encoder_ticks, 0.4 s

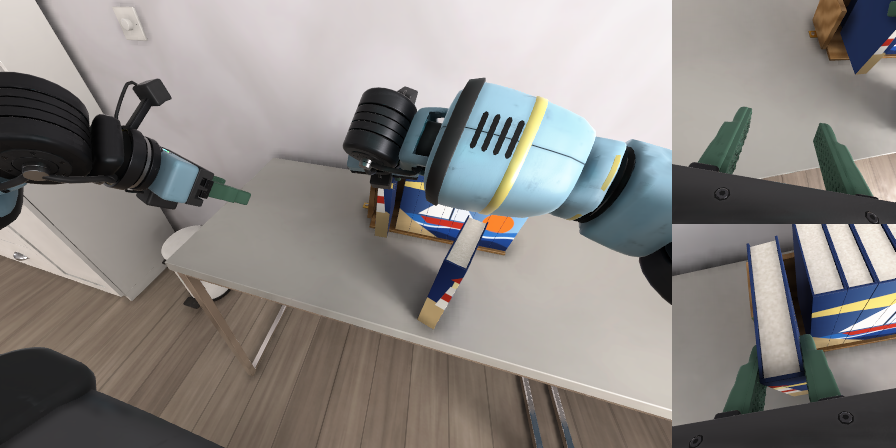R joints 129 1 -91 77 -128 83 77, 658 56 201, 73 -4 -69, 0 -100 5, 29. L joints 130 81 -81 136 -104 64 41, 484 292 229, 68 -24 -69, -34 -94 0, 57. Torso joints 356. Base. Head 17 42. Camera 212 25 463, 71 22 -67, 30 -96 0
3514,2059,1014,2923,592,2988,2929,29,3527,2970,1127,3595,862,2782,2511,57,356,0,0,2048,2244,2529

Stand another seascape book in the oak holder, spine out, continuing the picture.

3478,1989,991,2707,575,2888,2817,18,3527,2971,1127,3596,862,2782,2512,57,356,0,0,2048,2244,2529
